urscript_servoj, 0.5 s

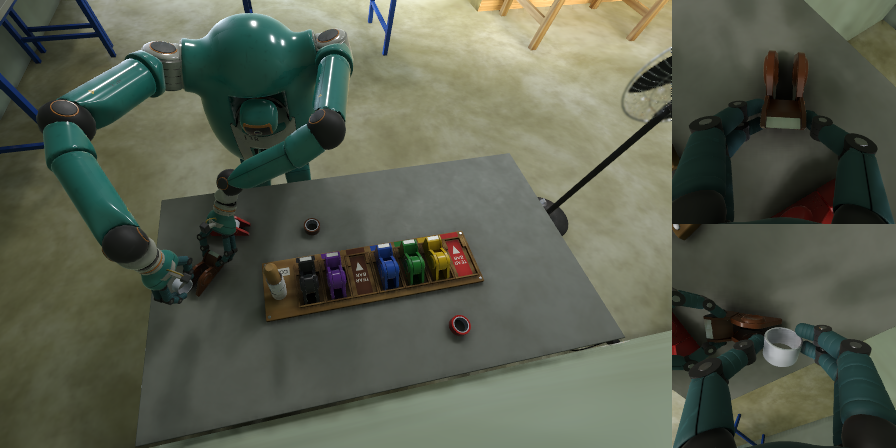R joints 107 54 -104 67 -64 72 -125, 594 -246 115, 2 5 -100, 89 -46 -1, 35, tips 0 -30 145, 12 20 146, -12 25 147. L joints 106 13 -102 89 -136 48 -1, 486 -195 41, 54 -41 -73, -61 -79 0, 38, tips 0 27 145, 12 -28 146, -12 -28 146. Torso joints 473. Base. Camera 909 72 879, -49 11 -87, 18 98 3
servoj([1.8617, 0.9384, -1.8143, 1.1609, -1.1181, 1.2507, -2.1747]) # right
rq_move(184) # right
set_thumb([0.000, -0.030, 0.145]) # right
set_index([0.012, 0.020, 0.146]) # right
set_middle([-0.012, 0.025, 0.147]) # right
servoj([1.8536, 0.2353, -1.7844, 1.5552, -2.3810, 0.8321, -0.0138]) # left
rq_move(178) # left
set_thumb([0.000, 0.027, 0.145]) # left
set_index([0.012, -0.028, 0.146]) # left
set_middle([-0.012, -0.028, 0.146]) # left
set_torso([0.473])
set_base([0.000, 0.000, 0.0000])

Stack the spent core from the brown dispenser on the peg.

servoj([1.7443, 1.2256, -1.5329, 1.5570, -0.9286, 0.6566, -2.1938]) # right
rq_move(213) # right
set_thumb([0.000, -0.027, 0.145]) # right
set_index([0.012, 0.021, 0.146]) # right
set_middle([-0.012, 0.019, 0.146]) # right
servoj([1.8565, 0.2378, -1.7833, 1.5568, -2.3787, 0.8328, -0.0134]) # left
rq_move(208) # left
set_thumb([0.000, 0.004, 0.137]) # left
set_index([0.012, -0.008, 0.140]) # left
set_middle([-0.012, -0.009, 0.141]) # left
set_torso([0.472])
set_base([0.000, 0.000, -0.0002])
